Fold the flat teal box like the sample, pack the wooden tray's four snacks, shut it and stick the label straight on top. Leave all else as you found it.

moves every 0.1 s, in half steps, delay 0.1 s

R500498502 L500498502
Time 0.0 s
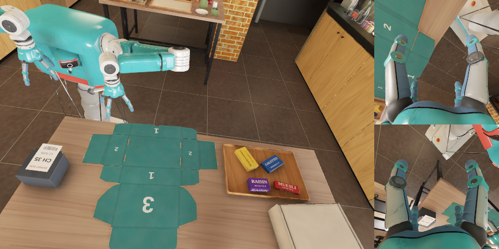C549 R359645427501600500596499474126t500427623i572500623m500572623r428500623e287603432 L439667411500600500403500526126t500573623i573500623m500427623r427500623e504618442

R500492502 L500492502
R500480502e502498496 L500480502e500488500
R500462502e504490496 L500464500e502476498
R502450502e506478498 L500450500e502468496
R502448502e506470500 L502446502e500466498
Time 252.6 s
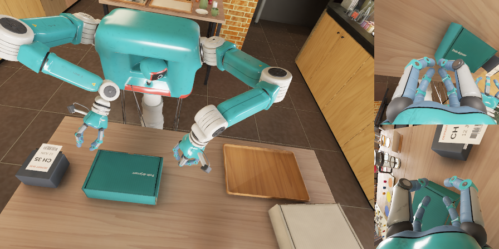C549 R425660351467568435537573557044t500471623i528500623m500528623r472500623e384582384 L513649334476597501462492408014t500513623i513500623m500486623r487500623e583594380

R466506521497462546500t500503500i495500499m500495499r505500499
R466506521497462546500t500501501i500500501m500499501r500500501
R464504519497462546500t500504499i495500499m500495499r505500499
R466504519497464546500t500502500i500500501m500499500r500500501
R466506519497464546500t500504498i495500498m500495498r506500498
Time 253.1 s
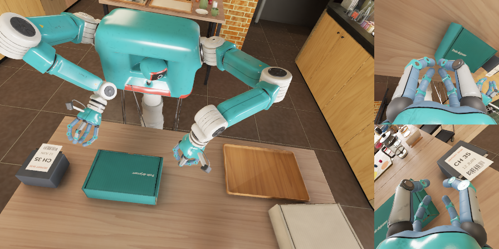C549 R416662355466552422487580559037t500474623i525500623m500525623r476500623e388580384 L513649334476597501462492408014t500513623i513500623m500486623r487500623e583594380

R466506519497462546500t500501501i499500501m500499501r500500501
R464504519497464544500t500502499i496500498m500496499r505500498
R474502514496474532500t500500501i501500501m500501501r499500501
R488500508498486516500t500503499i496500499m500496499r505500499
R496500504t500500501i501500501m500502501r498500501
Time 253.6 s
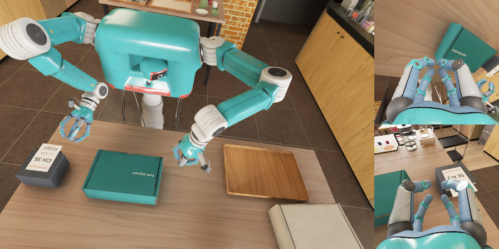C549 R409663359474538411444569546032t500477623i522500622m500522622r479500622e394581383 L513649334476597501462492408014t500513623i513500623m500486623r487500623e583594380

R498498504500500502500i501500501e510500500
Rm500502501
hold
R500498500
Re466520501
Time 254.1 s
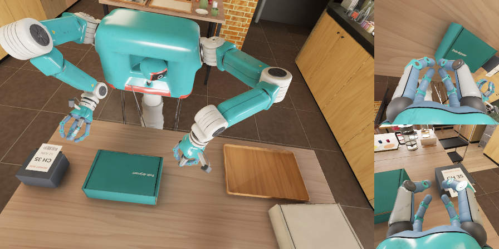C549 R408664359474538411442568545033t500477623i523500623m500523623r477500623e395581382 L513649334476597501462492408014t500513623i513500623m500486623r487500623e583594380

R502498502e426536501
Re412554507
Re414554511
Re420560517
Re426562521
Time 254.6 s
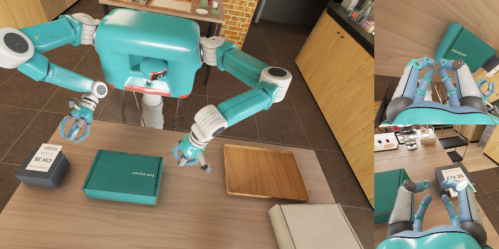C549 R408664359474538411442568546033t500477623i523500623m500523623r477500623e379590384 L513649334476597501462492408014t500513623i513500623m500486623r487500623e583594380

Re434560523
Re442560529
Re446564529
Re439584539
Re460558529
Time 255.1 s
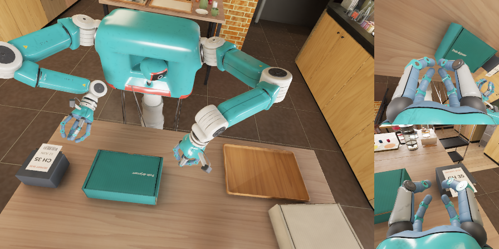C549 R408664359474538411442567546033t500477623i523500623m500523623r477500623e359611392 L513649334476597501462492408014t500513623i513500623m500486623r487500623e583594380

hold
R504496500
hold
hold
R472516512492488502500
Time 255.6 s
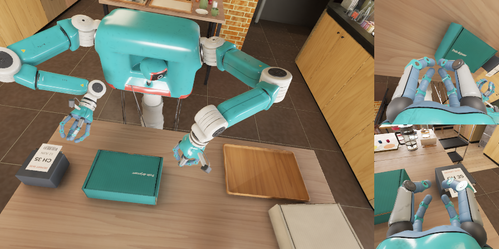C549 R408664359474538411442568546033t500477623i523500623m500523623r477500623e358613393 L513649334476597501462492408014t500513623i513500623m500486623r487500623e583594380

R448532523484476504500
R438538529480474506500
R442536525482476506500e435518569
R450530517486482504500e437522575
R456522509488490502500e457518559
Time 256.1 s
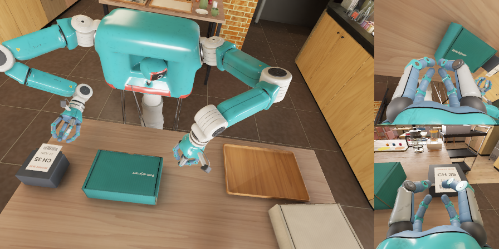C549 R394673364492523403431569522033t500477623i523500623m500523623r477500623e342616409 L513649334476597501462492408014t500513623i513500623m500486623r487500623e583594380

R462518501490496502500e475510536
R468514496492498502500
R480508496
R492502498
hold
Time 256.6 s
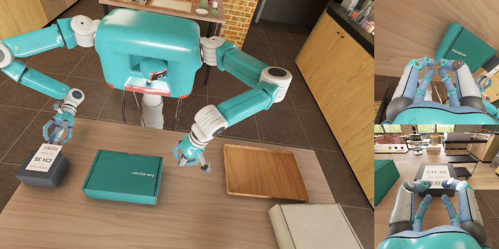C549 R387677364494518402430569517033t500477623i523500623m500523623r477500623e338617415 L513649334476597501462492408014t500513623i513500623m500486623r487500623e583594380

hold
hold
hold
R500502486496502500500
R500504470492502500500t500503500i497500500m500497500r503500500
R500504468t500505498i493500498m500493498r506500498
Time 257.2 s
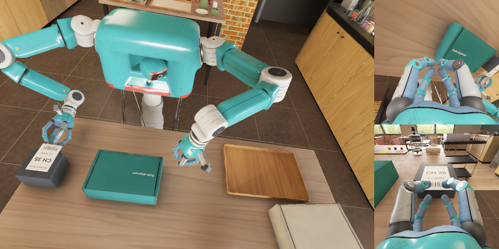C549 R387677361493516401430570516033t500477623i523500623m500523623r477500623e338618414 L513649334476597501462492408014t500513623i513500623m500486623r487500623e583594380

R500498476t500503500i497500500m500497500r503500500
R500496486t500505498i493500497m500493497r507500497
Rt500499501i501500501m500501501r499500501
hold
Rt500502501i499500502m500499502r500500502
Rt500504501i496500501m500497501r503500501
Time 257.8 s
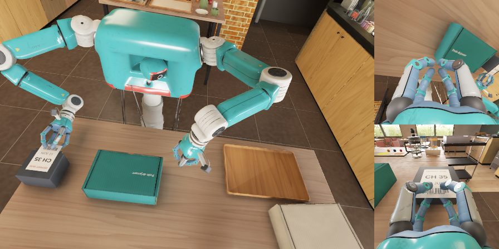C549 R387678357493514401430570515025t500481623i519500623m500519623r481500623e340618412 L513649334476597501462492408014t500513623i513500623m500486623r487500623e583594380

Rt500505500i495500500m500495500r505500500
Rt500505500i494500500m500494500r506500500
Rt500506500i494500500m500494500r506500500
Rt500505500i494500500m500494500r505500500
Rt500505500i494500500m500494500r506500500
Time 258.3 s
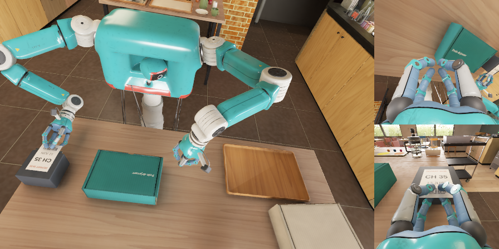C549 R387678357493514401430570515011t500488624i512500624m500512624r487500624e340618412 L513649334476597501462492408014t500513623i513500623m500486623r487500623e583594380

Rt500506499i493500499m500494499r506500499
Ri493500499m500494499r506500499
Rt500504500i498500499m500498499
Rt500506496i488500493m500489494r511500494
Rt500513491i479500485m500480486r519500487
Rt500518487i473500479m500473480r526500480
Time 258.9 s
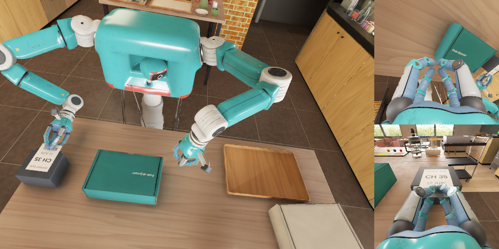C549 R387678357493514401430570515002t500493624i508500624m500508624r492500624e340618412 L513649334476597501462492408014t500513623i513500623m500486623r487500623e583594380

Rt500517488i474500480m500475481r524500481
Rt500516489m500476482r523500483
R500498504i475500481
hold
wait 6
R500492502
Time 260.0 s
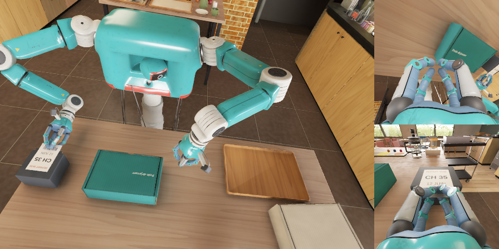C549 R387677356493514401430570515000t500494622i506500623m500506623r494500622e340618412 L513649334476597501462492408014t500513623i513500623m500486623r487500623e583594380

R500484500
R500472492
R500464484502500500500
R498456474504500500500
R498452468504500500500e498450498
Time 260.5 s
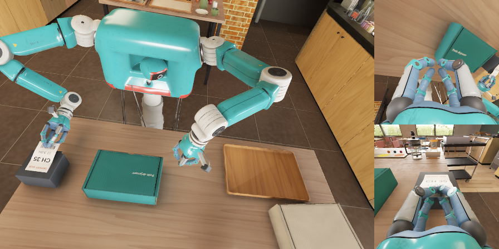C549 R387672354493516402430570516000t500494622i506500623m500506622r494500622e339614413 L513649334476597501462492408014t500513623i513500623m500486623r487500623e583594380

R498450468504500500500e500450498
R497448466504500500500e496452506
R497450466506500498500
R497448466m501477483
R498448472502500500500
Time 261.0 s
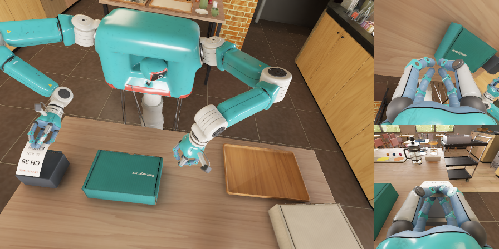C549 R386657344493520402431570520000t500494622i506500623m500506622r494500622e338599414 L513649334476597501462492408014t500513623i513500623m500486623r487500623e583594380

R498448480
R500448490
R502454498
R500468504
R500482504
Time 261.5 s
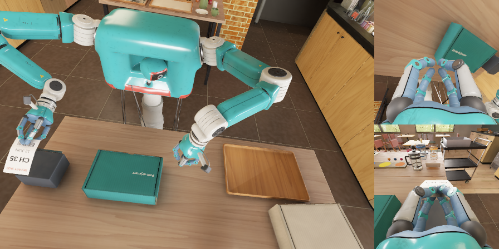C549 R386646341493521402431569520000t500494622i506500623m500506622r494500622e337593418 L513649334476597501462492408014t500513623i513500623m500486623r487500623e583594380

hold
hold
hold
R540502503 L486500496498508500500
R580508505e543518425 L470504490496514500500
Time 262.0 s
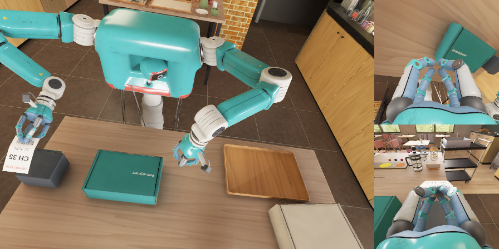C549 R386645341492521402431569520000t500494622i506500623m500506622r494500622e337592419 L513649334476597501462492408014t500513623i513500623m500486623r487500623e583594380

R596512503e559522411 L464506487496516500500
R594510503500498500500 L466506487496516502500
R594510507i475499481m501477484r522499484 L466504491496516502500
R594510509 L466504491494516500500
R596512505i475499481m501477484r522499484 L464504489494516500500
